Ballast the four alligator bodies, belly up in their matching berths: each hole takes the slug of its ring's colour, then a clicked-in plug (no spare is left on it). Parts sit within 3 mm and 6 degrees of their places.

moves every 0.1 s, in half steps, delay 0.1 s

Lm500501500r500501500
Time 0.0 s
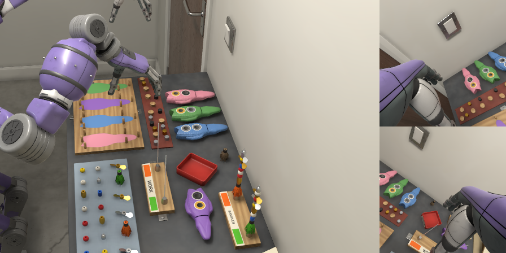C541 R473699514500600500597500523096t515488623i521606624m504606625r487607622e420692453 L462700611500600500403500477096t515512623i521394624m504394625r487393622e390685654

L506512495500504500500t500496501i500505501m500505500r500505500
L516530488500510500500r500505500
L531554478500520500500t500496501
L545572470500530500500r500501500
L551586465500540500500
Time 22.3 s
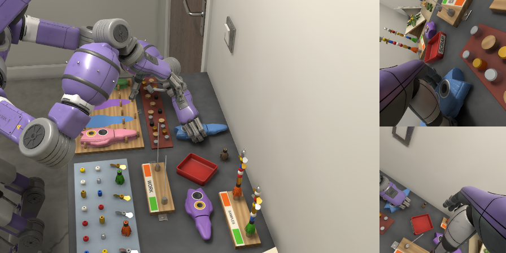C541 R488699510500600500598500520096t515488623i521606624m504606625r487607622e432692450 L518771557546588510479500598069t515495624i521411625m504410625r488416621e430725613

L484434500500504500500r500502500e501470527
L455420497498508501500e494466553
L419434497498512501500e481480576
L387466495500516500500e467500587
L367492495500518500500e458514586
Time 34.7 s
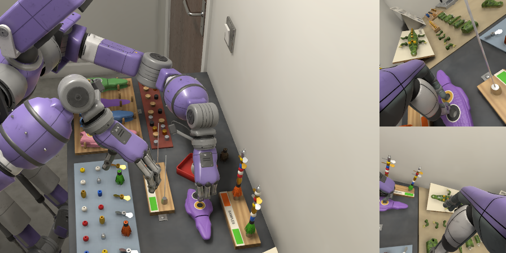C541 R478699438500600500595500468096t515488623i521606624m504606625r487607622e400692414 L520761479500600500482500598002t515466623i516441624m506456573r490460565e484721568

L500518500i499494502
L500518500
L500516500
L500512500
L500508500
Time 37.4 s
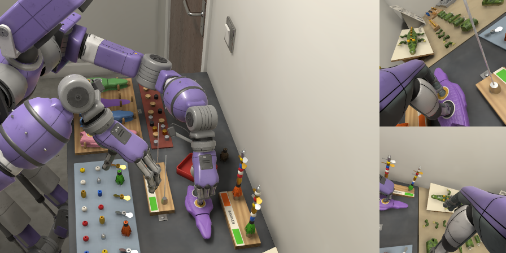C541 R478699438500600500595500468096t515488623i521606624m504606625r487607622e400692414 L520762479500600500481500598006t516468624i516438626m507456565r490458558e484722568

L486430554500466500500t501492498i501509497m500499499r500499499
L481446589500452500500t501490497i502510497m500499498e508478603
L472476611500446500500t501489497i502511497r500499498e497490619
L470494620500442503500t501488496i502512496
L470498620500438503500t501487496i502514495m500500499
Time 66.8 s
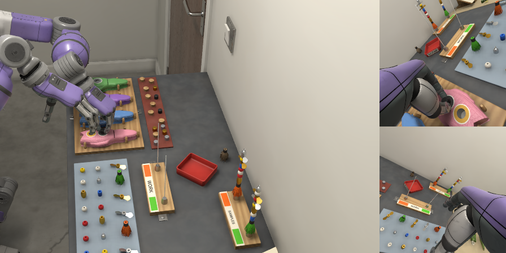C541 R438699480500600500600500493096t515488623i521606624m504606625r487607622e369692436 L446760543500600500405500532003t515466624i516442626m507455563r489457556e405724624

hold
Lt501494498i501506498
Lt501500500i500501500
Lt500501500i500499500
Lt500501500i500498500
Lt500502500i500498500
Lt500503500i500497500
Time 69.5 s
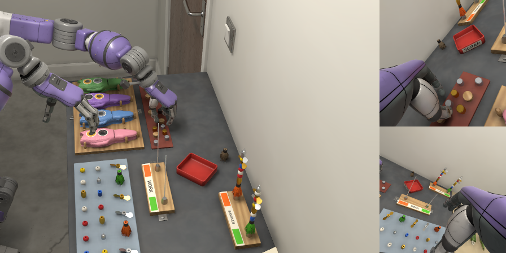C541 R438699479500600500600500493096t515488623i521606624m504606625r487607622e369692436 L492766561499600500405499532014t515473625i515433626m506456574r490460566e409720614

hold
hold
hold
Lt500494500i501507500
hold
Lt500495500i501508500
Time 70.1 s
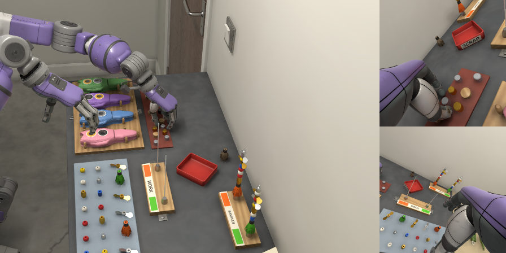C541 R438699480500600500600500493096t515488623i521606624m504606625r487607622e369692436 L492769561500600500405500532012t515472625i515434626m506456574r490460566e409722614

Lt500495500i501508500
Lt500497500
Lt500496498i500506497m500500499
Lt500491497i501510496m500500497r500499498
Lt501487496i502512495r500500497
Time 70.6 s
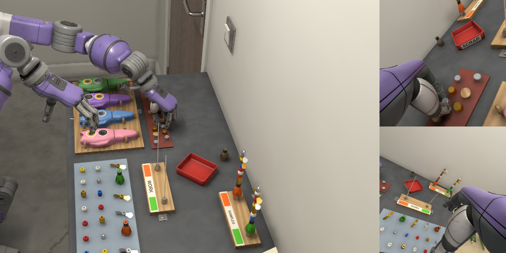C541 R438699480500600500600500493096t515488623i521606624m504606625r487607622e369692436 L492769561500600500405500532004t515468625i516442627m506456574r490460566e409722614

L499486498i502511496m500500497r500500497
L499462498t502487496i502512496m500500497r500500497
L478442502m500500497r500500497
L442436507m500500497r500500497e492480557
L406446513e477486584
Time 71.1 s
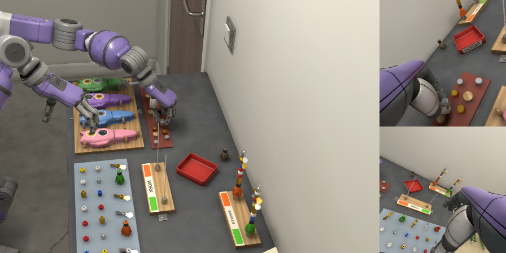C541 R438699479500600500600500493096t515488623i521606624m504606625r487607622e369692436 L491763561500600500405500532003t515467624i516442626m506456569r490459561e409720616

L381464514m500500497r500499497e468496589
L366476514e463502585
L364482515m500500497r500499498e461502574
L367484515e461500566
L371494514m500500497r500499499e464502554
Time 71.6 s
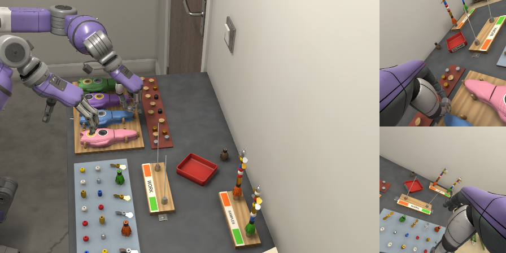C541 R438699480500600500600500493096t515488623i521606624m504606625r487607622e369692436 L462753564501600500405501532003t515467624i516442626m506455565r490458557e401719637

L402514511e471508538
L448534505
L478540502
L494522499
hold
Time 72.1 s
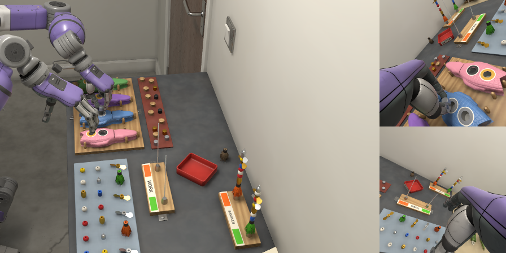C541 R438699480500600500600500493096t515488623i521606624m504606625r487607622e369692436 L441757567501600500405501532003t515467624i516442626m506455563r490458556e394721646

hold
L502504499
L502510499
L500514500
L500512500
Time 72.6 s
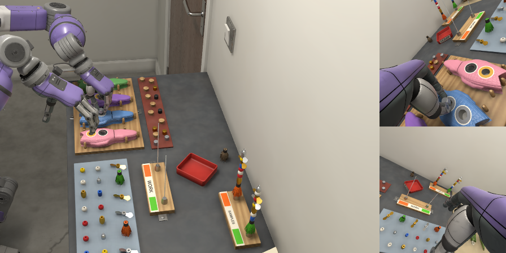C541 R438699480500600500600500493096t515488623i521606624m504606625r487607622e369692436 L441759566500600500405500532003t515467624i516442626m506455563r490458556e394722646

L500508500
hold
hold
L500500500t501491498i502510497
Lt500497499i500503499
Lt500501500i500499500
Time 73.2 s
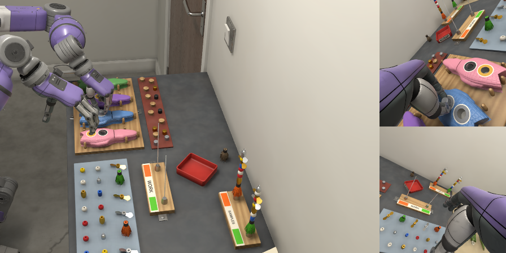C541 R438699480500600500600500493096t515488623i521606624m504606625r487607622e369692436 L441760566500600500405500532003t515467624i516442626m506455563r490458556e394723646

Lt500501500
Lt500501500i500498500
Lt500502500i499498500
Lt500506500i499493500m500500502r500501501
Lt500507500i499492499r500501505
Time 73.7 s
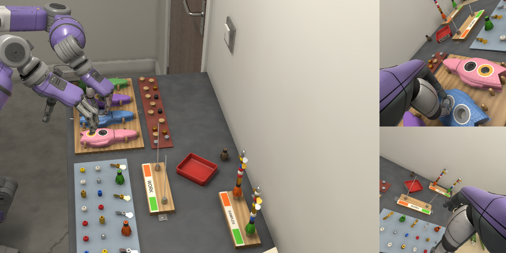C541 R438699480500600500600500493096t515488623i521606624m504606625r487607622e369692436 L441760567500600500405500532007t515469624i516440626m506455563r490458556e394723646

Lt500504500i500495499m500501507r500501505
Lt500501500m500501504r500501506
L500496500t500498500m500502505r500501505
L502478499500498500500m500501504r500501504
L509458498500494500500
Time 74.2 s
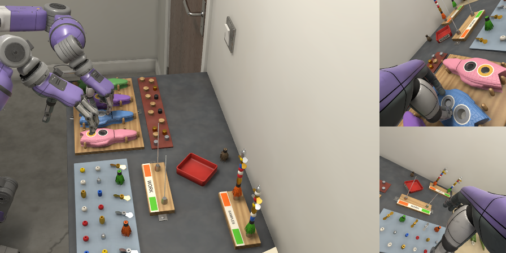C541 R438699480500600500600500493096t515488623i521606624m504606625r487607622e369692436 L441760567500600500405500532015t515474624i515433625m506457569r490460564e394723646

L542460492500484500500m500500502
L582476484500476500500m500499502
L609498480500466500500e546492429
L618514479500462500500e545494419
L622520478502458499500m500499501e544496407
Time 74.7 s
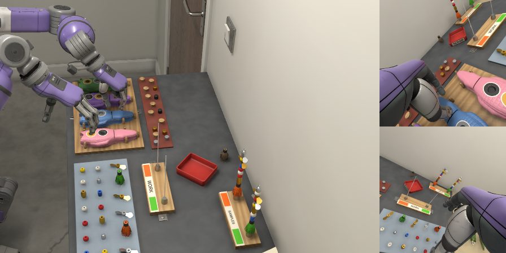C541 R438699480500600500600500493096t515488623i521606624m504606625r487607622e369692436 L456754564499600500401499516013t515473624i515433625m507457573r490460566e401720636

L620526477502460499500e539498398
L606538480500464497500e530502403
L583554486500470497500e517510418
L548560493500482497500e506518447
L520552497500492497500
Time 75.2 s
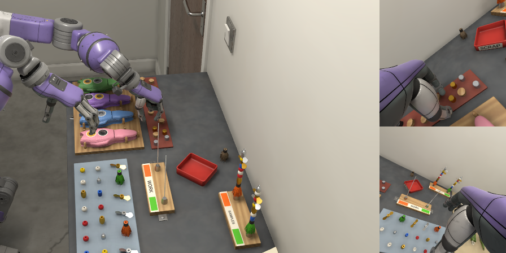C541 R438700479500600500600500493096t515488623i521606624m504606625r487607622e369692436 L483762559499600500401499484014t515473624i515433625m507456574r490460566e410720612

L503532500
hold
hold
hold
Lt500495500i500504500
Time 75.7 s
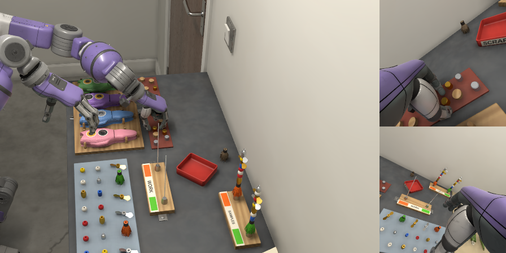C541 R438699480500600500600500493096t515488623i521606624m504606625r487607622e369692436 L486769558500600500402500480014t515473624i515433625m507456574r490460566e409723609

hold
Lt500495500i500504500
Lt500495500i500505500
Lt500495500
Lt500495500i500505500
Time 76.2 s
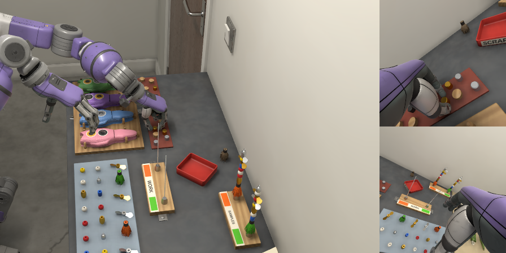C541 R438699480500600500600500493096t515488623i521606624m504606625r487607622e369692436 L486769558500600500402500480004t515467625i515438626m507456574r490460566e409723609

Lt500498499i500503499
Lt501494498i501507498m500500499r500500499
Lt501489496i502511496m500500497r500500497
Lt501488496
L500486500t501488496i502511496m500500497r500500497
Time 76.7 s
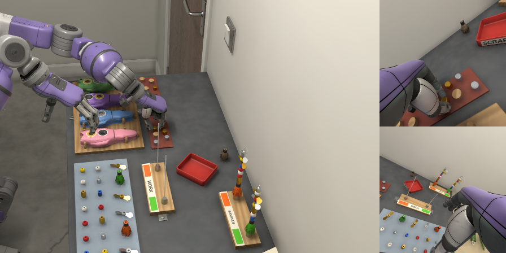C541 R438699480500600500600500493096t515488623i521606624m504606625r487607622e369692436 L486769558500600500402500480002t515465624i516440625m507456572r490460564e409723609

L500462500m500500497r500500497
L479442493500504500500m500500497
L444438480500510500500m500500497r500500497
L410448469500514500500e497488535
L387462459500516500500m500500497r500499497e494496535
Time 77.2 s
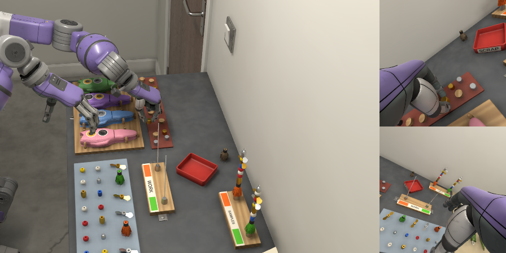C541 R438699480500600500600500493096t515488623i521606624m504606625r487607622e369692436 L478758556500600500401500485002t515465624i516440625m507456568r490460559e410720612

L373476455501518502500e493504526
L370482454501520502500m500500497e496506514
L374484456501520502500m500500497r500499499e497508505
L382496460500518503500e499510493
L410512466500514503500
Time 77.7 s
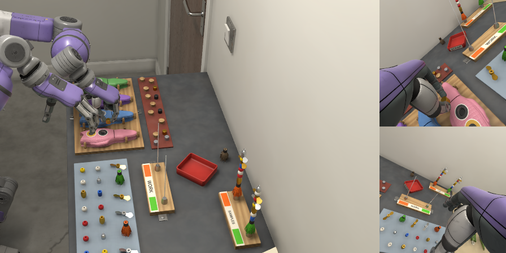C541 R438699480500600500600500493096t515488623i521606624m504606625r487607622e369692436 L447752545501600500400501501002t515465624i516440625m507456563r490458557e408720618

L447536481m500499500r500498499
L479540493
L496524498500502503500
hold
hold
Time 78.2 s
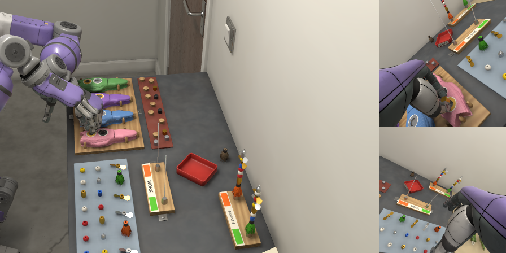C541 R438699480500600500600500493096t515488623i521606624m504606625r487607622e369692436 L437758541500600500400500507002t515464624i516440625m507455563r490456555e407725617

hold
L497504500
L497508500
L497512500
L500512500
L500508500
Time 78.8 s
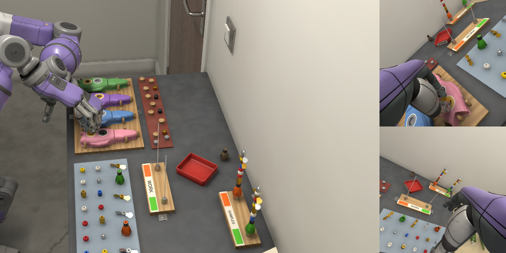C541 R438699480500600500600500493096t515488623i521606624m504606625r487607622e369692436 L437759541500600500400500507002t515464624i516440625m507455563r490456555e407726617

hold
hold
Lt501492498i501509498
Lt500497499i500503499
Lt500501500i500499500
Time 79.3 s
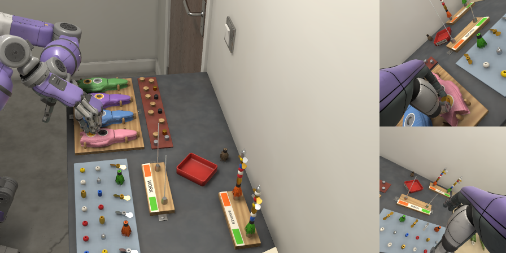C541 R438699480500600500600500493096t515488623i521606624m504606625r487607622e369692436 L437760541500600500400500507003t515465624i516440626m507455563r490456555e407726617

Lt500501500
Lt500502500i500498500
Lt500502500i500498500
Lt500506500i500495500m500501502r500501502
Li499497500m500499504r500502505
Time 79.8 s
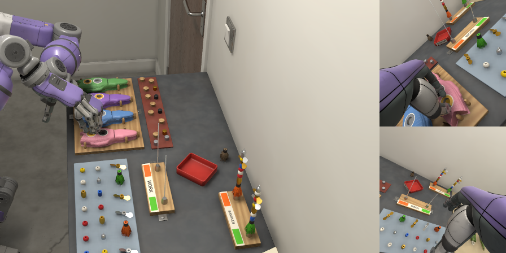C541 R438699480500600500600500493096t515488623i521606624m504606625r487607622e369692436 L437760541500600500400500507007t515468624i516437625m507455563r490456556e407726617

Lm500501506r500503506
Lt500502500m499500505r500502507
L500496500m499501506r500501505
L503476500m500501504
L513456500m500501504r500500502
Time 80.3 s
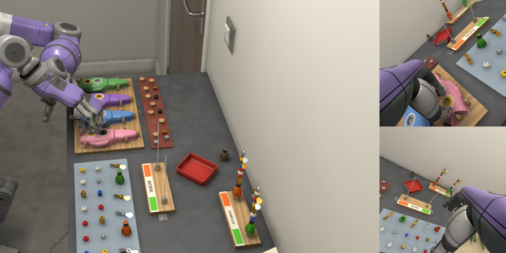C541 R438699480500600500600500493096t515488623i521606624m504606625r487607622e369692436 L437760541499600500400500507013t515473624i515434625m506456571r490460565e407726617

L551460500m500500502
L592480501e510472490
L621500502e509478483
L634514502e509484470
L635520501e509490460
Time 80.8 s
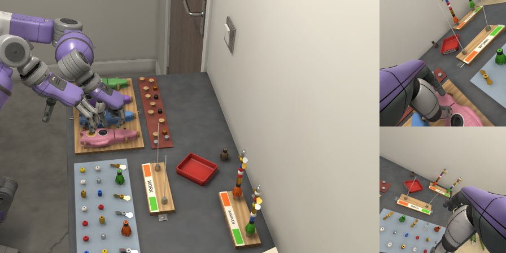C541 R438699480500600500600500493096t515488623i521606624m504606625r487607622e369692436 L456754541499600500400499507013t515473624i515434625m506457574r490460566e409720615

L635524501e511490446
L621538502e507498438
L601552502e502504438
L558558500
L520556500
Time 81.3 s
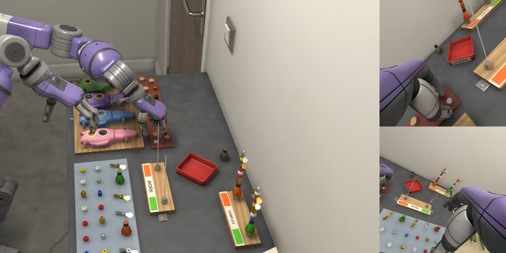C541 R438699480500600500600500493096t515488623i521606624m504606625r487607622e369692436 L486763542498600500400498507013t515473624i515434625m506457574r490460566e411718600

L503536500
L501514502
hold
hold
Lt500497500i500503500
Lt500495500i500506500
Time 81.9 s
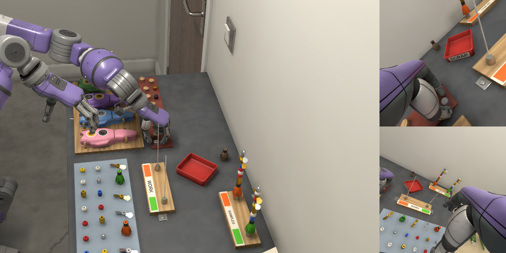C541 R438699480500600500600500493096t515488623i521606624m504606625r487607622e369692436 L487769542500600500400500507013t515473624i515434625m506457574r490460566e410721598

Lt500495500i501506500
Lt500495500i501506500
Lt500496500i501506500
Lt500499500i500502500
Lt501495499i501505498m500500499r500500499
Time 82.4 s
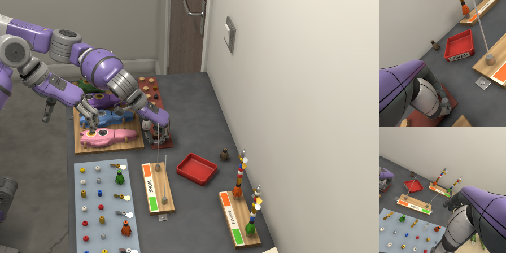C541 R438699480500600500600500493096t515488623i521606624m504606625r487607622e369692436 L487769542500600500400500507004t515468625i516440626m506457574r490460566e410721598

Lt501491497i501509496m500500497r500500497
L500498500t501488496i502511496
L500478500m500500497r500500497
L494454502t501488496i502511496m500500497r500500497
L469440512502504499500m500500497
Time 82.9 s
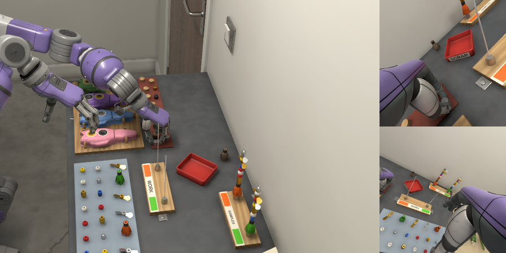C541 R438699480500600500600500493096t515488623i521606624m504606625r487607622e369692436 L487768542500600500400500507002t515466624i516442625m506456571r490460563e411721598

L439440525500508500500t501489497i501512496m500500497r500500497
L411456539500512500500e488498601
L392472547500514500500m500500497r500499497e480502607
L381482550501516502500e472506603
L379484550500518503500m500500497r500499498e464506600
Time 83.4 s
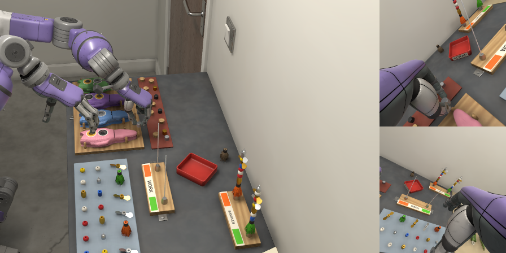C541 R438700480500600500600500493096t515488623i521606624m504606625r487607622e369692436 L471755549501600500401501514003t515467624i516442625m507456567r490459559e409719618

L379486550500518503500e460502592
L383486549500516503500e459498583
L391496545501514504500m500499498r500499499e459500571
L404510540502512503500e459504561
L439528525501508502500
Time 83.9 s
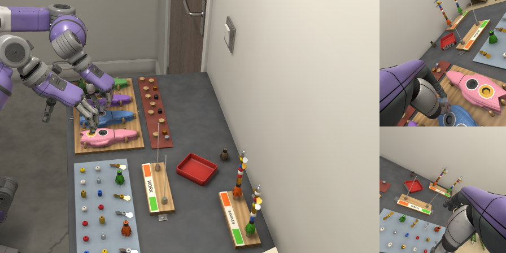C541 R438699480500600500600500493096t515488623i521606624m504606625r487607622e369692436 L441752561501600500404501528003t515467624i516442625m507456564r490458556e398720640

L473540511500504503500
L491532502500502503500
hold
L500502500
hold
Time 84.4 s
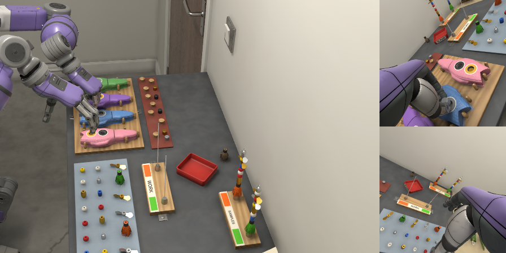C541 R438700480500600500600500493096t515488623i521606624m504606625r487607622e369692436 L432758565500600500405500532003t515467624i516442625m507455562r490457556e393723646

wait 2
L500504500
L502508499
L502512499
L500512500
L500508500
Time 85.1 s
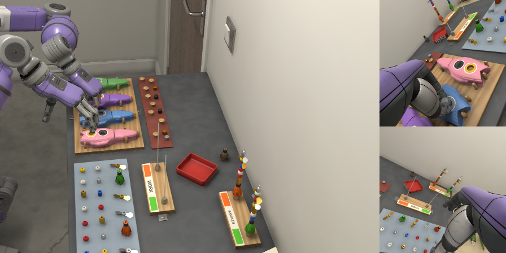C541 R438699480500600500600500493096t515488623i521606624m504606625r487607622e369692436 L433759565500600500405500532003t515467624i516442625m507455562r490457556e393723646

hold
L500500500
hold
Lt501491497i501508497
Lt500497499i500503499
Lt500501500i500499500
Lt500501500i500499500
Lt500502500i500498500
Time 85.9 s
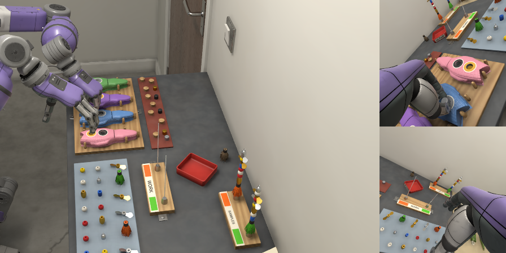C541 R438699480500600500600500493096t515488623i521606624m504606625r487607622e369692436 L432760565500600500405500532005t515468624i516441625m507455562r490457556e393724646

Lt500502500i500498500
Lt500505500i499494500m500500502r500501502
Lr500501505
Lm500501507r500502506
Lm500501504r500501506
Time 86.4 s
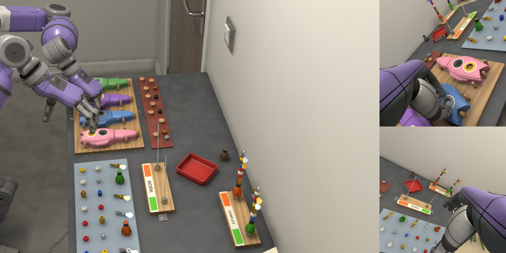C541 R438699480500600500600500493096t515488623i521606624m504606625r487607622e369692436 L432760565500600500405500532012t515473624i515435625m507455564r490458558e393724646

L500496500m500501507r500501505
L500478500m500500505
L508458501m499500505r500500502
L543458512
L578474525
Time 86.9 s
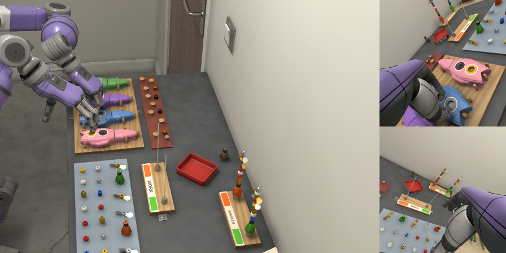C541 R438699480500600500600500493096t515488623i521606624m504606625r487607622e369692436 L433756565500600500405500532014t514474624i515433626m507457573r490460565e394722646

L607494533m500500501e506484501
L617508535
L622514539
L622518539
L624518538
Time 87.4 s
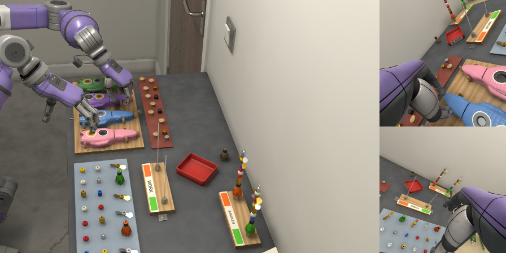C541 R438699480500600500600500493096t515488623i521606624m504606625r487607622e369692436 L459754573499600500405499532013t514474624i515433626m506457574r490460566e396719644

L621520537
L604534532e527500453
L582552527e522506457
L548558516
L519554505
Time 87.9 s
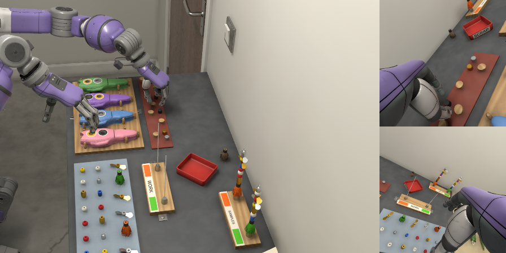C541 R438699480500600500600500493096t515488623i521606624m504606625r487607622e369692436 L487762581499600500405499532013t514474624i515433626m506457574r490460566e403719632

L503534500
hold
hold
hold
Lt501495500i501506500
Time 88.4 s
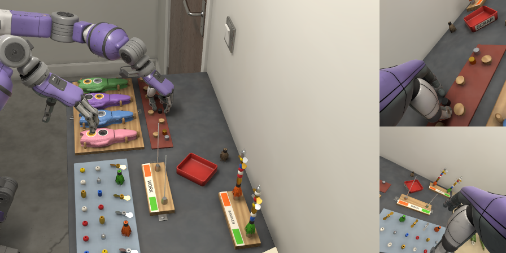C541 R438699480500600500600500493096t515488623i521606624m504606625r487607622e369692436 L489769582500600500405500532013t514474624i515433626m506457574r490460566e403722630

hold
Lt500495500i500506500
Lt500496500i500506500
Lt500496500i501506500
Lt500499500i500502500
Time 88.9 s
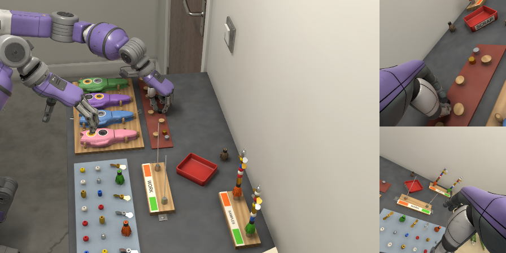C541 R438699480500600500600500493096t515488623i521606624m504606625r487607622e369692436 L489769582500600500405500532004t515468625i516441626m506457574r490460566e403722631

Lt500495499i501506498m500500499
Lt501491497i502510496m500500497r500500497
Lt501488496i502512495
Lm500500497r500500497
L500488500t501487496i501512496m500500497r500500497
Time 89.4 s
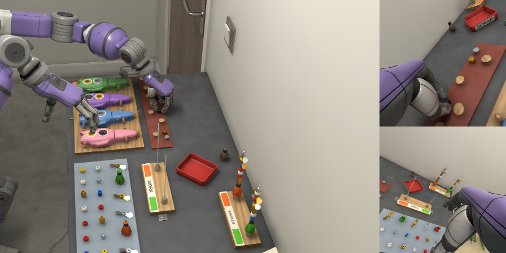C541 R438699480500600500600500493096t515488623i521606624m504606625r487607622e369692436 L489769582500600500405500532003t515467624i516443625m506457572r490460563e403722631

L500464500m500500497
L484438502500504500500m500500497r500500497
L455424505500508500500
L421436509500510500500t502488497i502512496m500500497r500499497
L391460510500512500500e450488582
